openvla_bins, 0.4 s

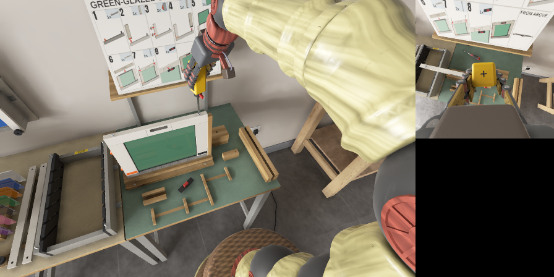R -33 -195 645, -30 20 94, 83 -43 35, 41. Base. Head -19 52. Camera 871, 0 -62 -78

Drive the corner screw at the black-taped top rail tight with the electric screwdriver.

128 128 128 128 128 128 61 128 128 128 128 128
